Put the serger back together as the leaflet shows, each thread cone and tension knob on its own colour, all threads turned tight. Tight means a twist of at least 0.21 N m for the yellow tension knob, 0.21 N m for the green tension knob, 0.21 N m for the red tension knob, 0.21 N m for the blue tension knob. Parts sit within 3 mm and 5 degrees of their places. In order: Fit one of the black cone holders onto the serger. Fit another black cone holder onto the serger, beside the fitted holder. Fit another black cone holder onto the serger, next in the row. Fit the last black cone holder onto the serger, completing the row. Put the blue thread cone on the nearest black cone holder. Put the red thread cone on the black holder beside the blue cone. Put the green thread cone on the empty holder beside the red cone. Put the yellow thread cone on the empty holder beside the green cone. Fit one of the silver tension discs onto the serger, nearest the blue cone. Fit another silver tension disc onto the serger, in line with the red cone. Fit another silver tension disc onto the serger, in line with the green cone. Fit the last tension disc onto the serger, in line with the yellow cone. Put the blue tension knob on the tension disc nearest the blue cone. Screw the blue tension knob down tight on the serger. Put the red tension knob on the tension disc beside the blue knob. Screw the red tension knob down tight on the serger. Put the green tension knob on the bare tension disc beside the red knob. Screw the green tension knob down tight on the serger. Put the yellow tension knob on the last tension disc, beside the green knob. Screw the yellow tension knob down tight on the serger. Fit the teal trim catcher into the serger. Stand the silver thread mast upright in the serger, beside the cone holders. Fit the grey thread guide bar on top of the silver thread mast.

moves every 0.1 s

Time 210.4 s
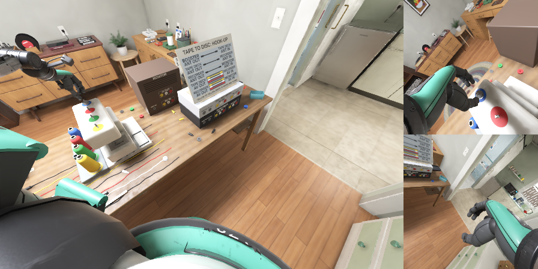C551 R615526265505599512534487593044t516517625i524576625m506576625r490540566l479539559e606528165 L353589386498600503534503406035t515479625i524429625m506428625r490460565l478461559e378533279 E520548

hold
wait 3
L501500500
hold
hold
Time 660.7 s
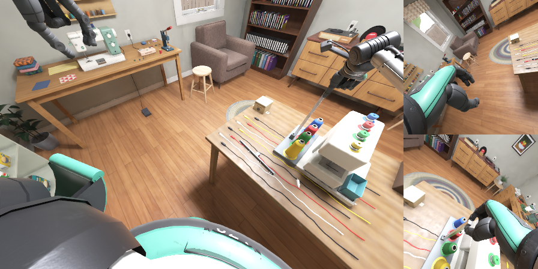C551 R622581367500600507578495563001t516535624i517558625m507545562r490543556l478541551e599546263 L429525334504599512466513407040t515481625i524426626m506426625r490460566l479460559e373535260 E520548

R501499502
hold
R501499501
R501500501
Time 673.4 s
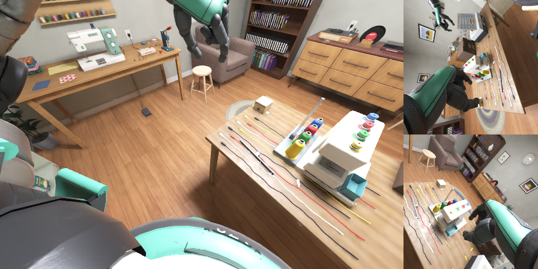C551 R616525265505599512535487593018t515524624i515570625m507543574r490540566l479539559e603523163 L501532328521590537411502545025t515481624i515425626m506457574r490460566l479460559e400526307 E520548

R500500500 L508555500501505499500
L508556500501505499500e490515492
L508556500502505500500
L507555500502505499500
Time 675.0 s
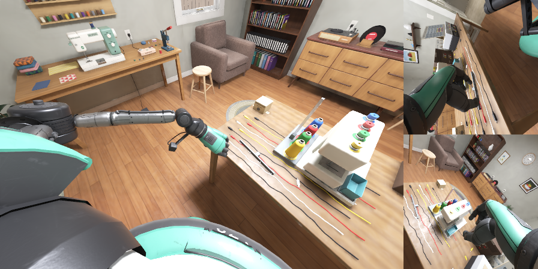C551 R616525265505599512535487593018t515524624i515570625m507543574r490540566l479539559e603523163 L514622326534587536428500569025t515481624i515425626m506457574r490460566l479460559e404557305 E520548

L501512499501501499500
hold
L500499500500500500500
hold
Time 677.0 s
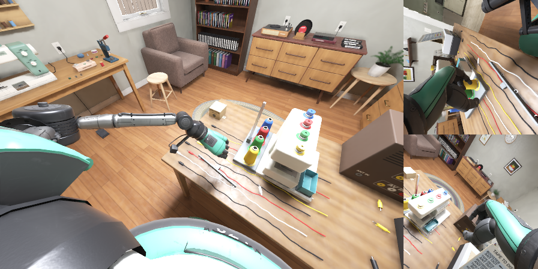C551 R616526265504599512535487593018t515524624i515570625m507543574r490540566l479539559e602523162 L514624326534587536428500569025t515481624i515425626m506457574r490460566l479460559e404558305 E520548

hold
L498499499
L500500500
hold
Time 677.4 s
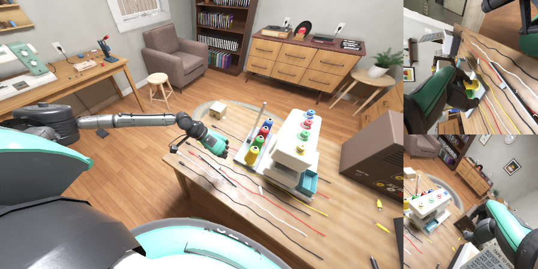C551 R616525265505599513535487593018t515524624i515570625m507543574r490540566l479539559e603523163 L514624326535587536428500569025t515481624i515425626m506457574r490460566l479460559e405558305 E520548

hold
hold
hold
L499506499
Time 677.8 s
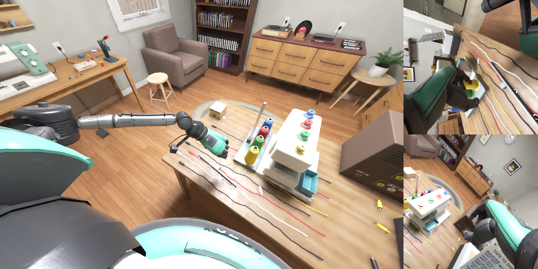C551 R616525265505599512535487593018t515524624i515570625m507543574r490540566l479539559e603523163 L514624326535587536428500569025t515481624i515425626m506457574r490460566l479460559e405558305 E520548

L500514499
L501525499
L501532499
L500536499
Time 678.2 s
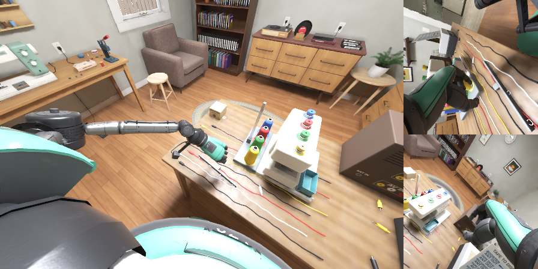C551 R616525265505599512535487593018t515524624i515570625m507543574r490540566l479539559e603523163 L514635326535587536428500569025t515481624i515425626m506457574r490460566l479460559e407562305 E520548

L500535498
L500528498
L500519499
L499509500
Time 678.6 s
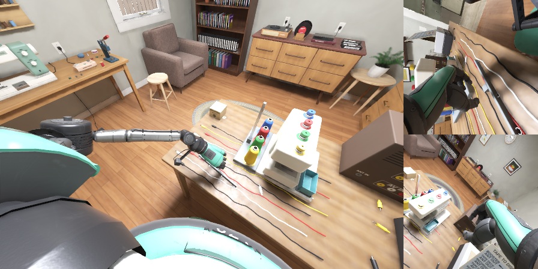C551 R616525265505599512535487593018t515524624i515570625m507543574r490540566l479539559e603523163 L514646325535587536428500569025t515481624i515425626m506457574r490460566l479460559e410568303 E520548

hold
L500500500
hold
L500501500
L500506499
L501512499
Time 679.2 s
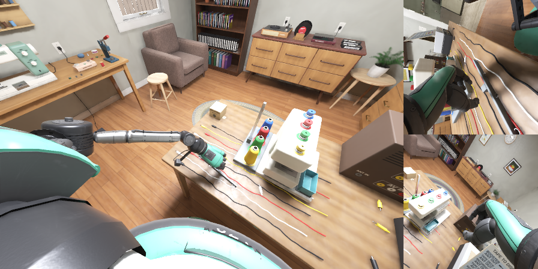C551 R616525265505599512535487593018t515524624i515570625m507543574r490540566l479539559e603523163 L514647325535587536428500569025t515481624i515425626m506457574r490460566l479460559e411569303 E520548

L502519499499500501500e509506501
L502523499t500497500i500503500
L501521499t501493499i501508499m500500499r500500499
L500517499t500498500i500503500m500499500
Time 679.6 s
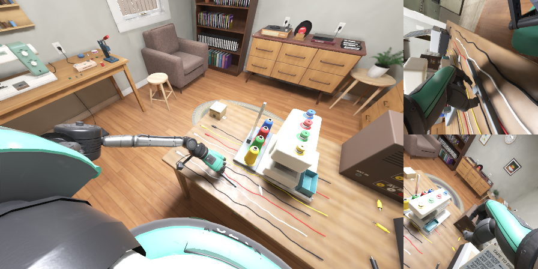C551 R616526265505599512535487593018t515524624i515570625m507543574r490540566l479539559e603523163 L514656325534587535428500569021t515478624i515428626m506457574r490460566l479460559e414572303 E520548

L500510500500500500500t500493499i500508499m500500499
L500506500t499501500i499498500m500500501
Lt500502500
Lt500504501
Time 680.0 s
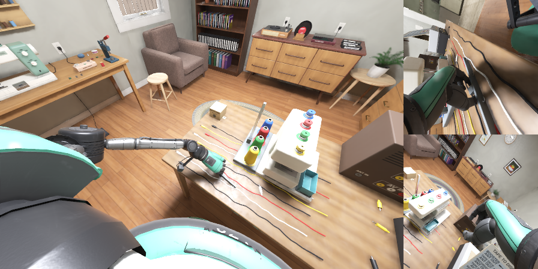C551 R616525265505599512535487593018t515524624i515570625m507543574r490540566l479539559e603523163 L515659325534587535428500570016t514475624i515431625m506457574r490460566l479460559e415574302 E520548

Li500496501
Lt501503501
hold
L499500499
L498499498
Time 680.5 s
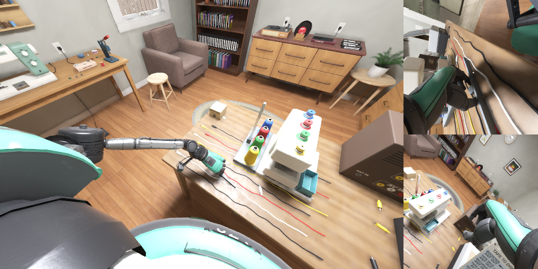C551 R616526265505599512535487593018t515524624i515570625m507543574r490540566l479539559e603523163 L514659324534587535428500569021t515479625i515428626m506457575r490460566l479460559e415574302 E520548

Li500498500
L499500499t501500500i500499500
Lt501499500i500501500
Lt500493500i500507500
L499500500
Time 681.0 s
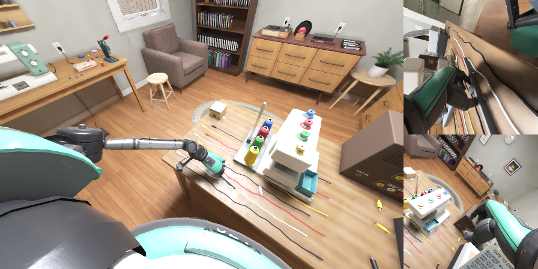C551 R616525265505599512535487593018t515524624i515570625m507543574r490540566l479539559e603523163 L514659324534587535428500570020t515478625i515429626m506457575r490460566l479460559e415574302 E520548

Li500507499
Lt500494499i500508499
Lt500495500
Lt501495500
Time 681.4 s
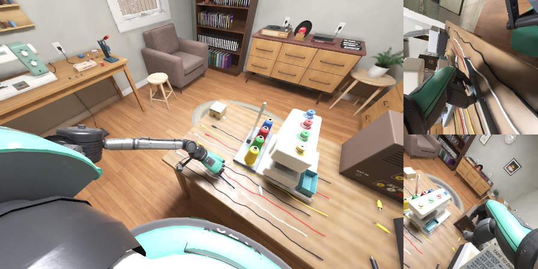C551 R616525265505599512535487593018t515524624i515570625m507543574r490540566l479539559e603523163 L514659324534587535428500569008t514470624i515438625m506457575r490460566l479460559e415574302 E520548

Lt501501500i500501500
Lt501496499i501505499m500500499
Lt501491497i501509497m500500497r500500497l500500498
hold
Lt501495499i501504499m500500497r500500497l501500497
Lm500500497r500500497
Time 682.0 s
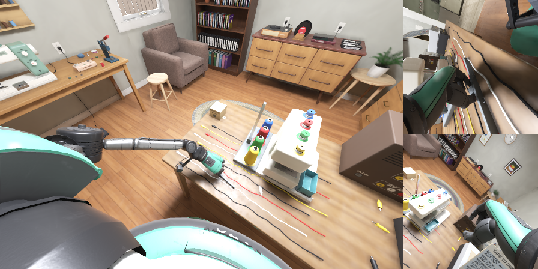C551 R616526265505599512535487593018t515524624i515570625m507543574r490540566l479539559e603523163 L514659324534587535428500569006t515469624i516439625m506456572r490460563l479460557e415574302 E520548

Lm500500497l500500498
Li500504499m500500497r500499498l500500498
hold
L500498500m500500497r500499498l500499498
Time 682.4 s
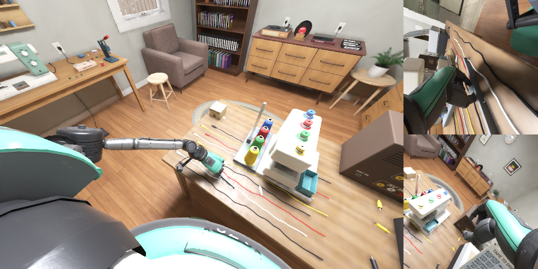C551 R616526265505599512535487593018t515524624i515570625m507543574r490540566l479539559e603523163 L514659324534587535428500570007t515469624i515439625m506456568r490459560l479460554e415574302 E520548

L500493500
L501482500
L502470501499498501500
L504458503497497501500
